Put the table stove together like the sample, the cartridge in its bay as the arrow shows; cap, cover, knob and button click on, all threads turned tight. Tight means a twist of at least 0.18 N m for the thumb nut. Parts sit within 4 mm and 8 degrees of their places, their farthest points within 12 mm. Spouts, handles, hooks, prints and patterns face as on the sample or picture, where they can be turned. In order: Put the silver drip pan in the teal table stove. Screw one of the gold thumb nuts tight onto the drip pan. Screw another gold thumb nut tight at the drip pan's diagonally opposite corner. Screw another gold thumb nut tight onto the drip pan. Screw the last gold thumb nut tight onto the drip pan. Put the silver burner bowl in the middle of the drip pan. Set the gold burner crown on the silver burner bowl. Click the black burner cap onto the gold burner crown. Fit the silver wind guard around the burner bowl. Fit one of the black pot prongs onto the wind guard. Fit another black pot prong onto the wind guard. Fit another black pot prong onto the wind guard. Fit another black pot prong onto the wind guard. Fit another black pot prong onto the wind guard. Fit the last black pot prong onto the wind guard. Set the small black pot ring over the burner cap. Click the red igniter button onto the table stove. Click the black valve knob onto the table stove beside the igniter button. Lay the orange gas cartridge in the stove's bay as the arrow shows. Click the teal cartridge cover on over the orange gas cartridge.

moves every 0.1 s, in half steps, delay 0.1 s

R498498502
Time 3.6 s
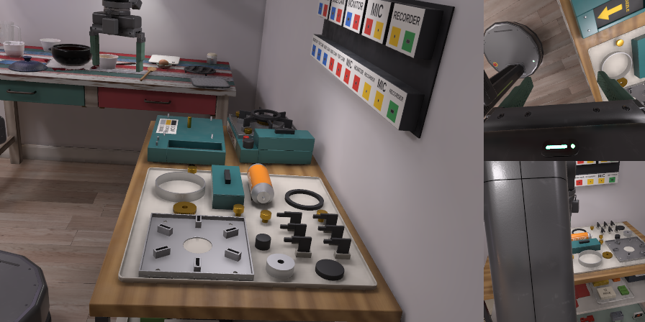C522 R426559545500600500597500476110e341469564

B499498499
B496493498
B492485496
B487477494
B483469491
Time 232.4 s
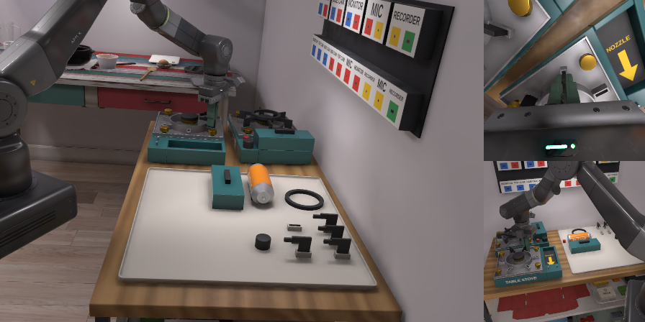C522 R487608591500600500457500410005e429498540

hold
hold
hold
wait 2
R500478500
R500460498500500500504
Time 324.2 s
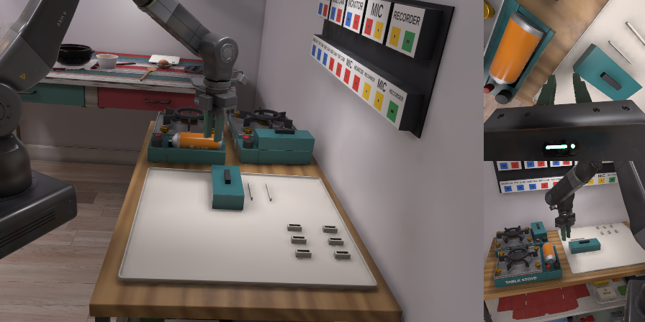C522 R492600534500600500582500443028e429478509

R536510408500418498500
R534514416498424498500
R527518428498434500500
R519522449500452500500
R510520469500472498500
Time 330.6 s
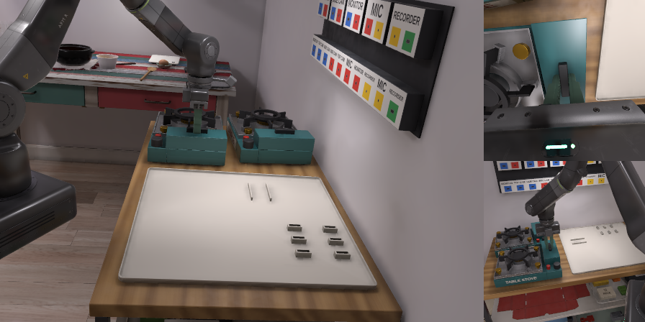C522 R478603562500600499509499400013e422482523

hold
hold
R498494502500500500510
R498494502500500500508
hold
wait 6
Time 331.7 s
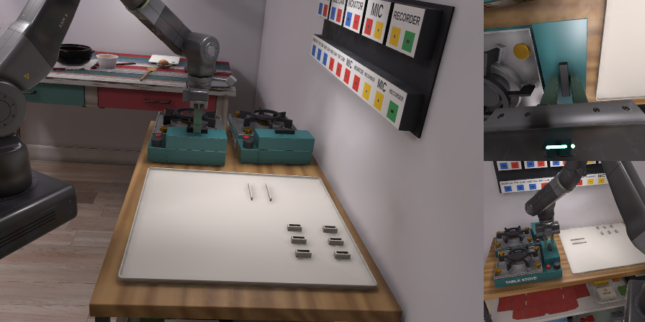C522 R478603562500600499509499400021e422481523

R498498498
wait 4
R500500498
hold
hold
hold
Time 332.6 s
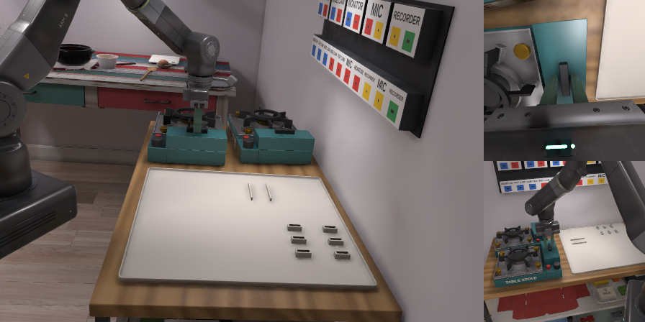C522 R478603562500600499509499400021e422482523

R496478500
R496454502
R492426505
R485404515500500500540
R474392528500500500540
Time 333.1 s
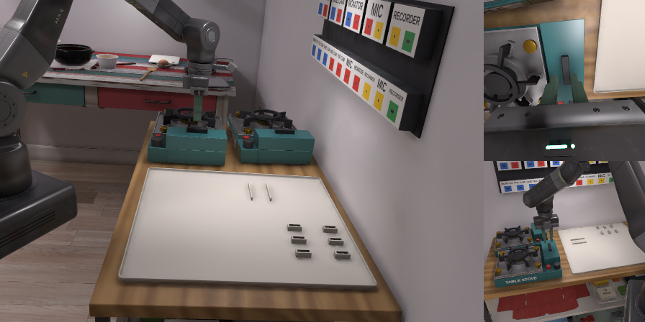C522 R477589563500600499509499400021e416476518

R461392543500500500540
R448404561502500500540
R439418572502500500540
R437440574500500500540
R439458568500500500520
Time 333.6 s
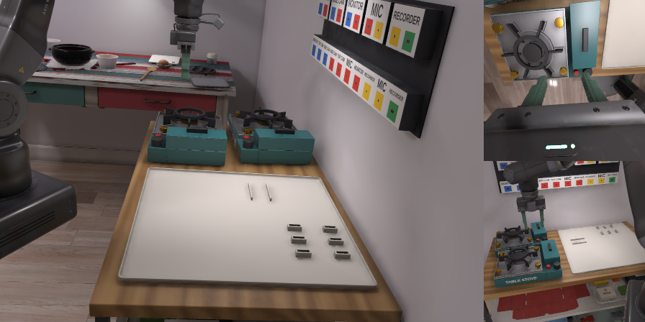C522 R463565580501600500509500400061e405471516

R454474553
R470486534
R485494515
hold
hold
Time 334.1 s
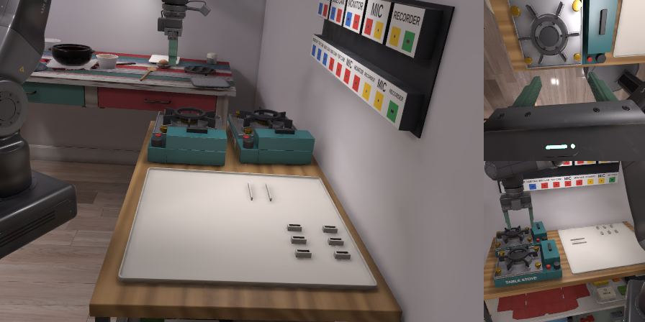C522 R456561588501600500509500400079e402472519

hold
hold
hold
hold
hold
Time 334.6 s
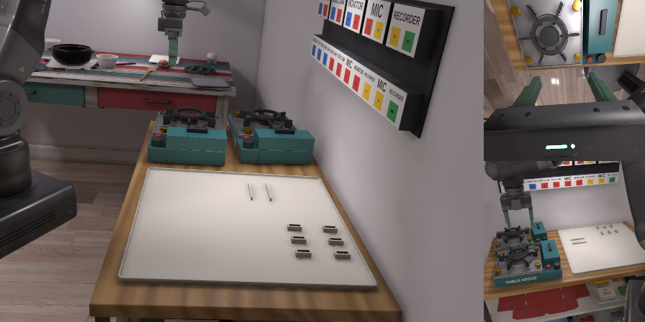C522 R456561588500600500509500400079e402472519

hold
hold
hold
hold
hold
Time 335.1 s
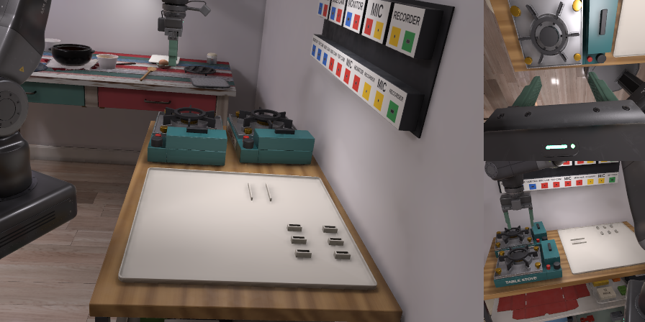C522 R456561588500600500509500400079e402472519

done
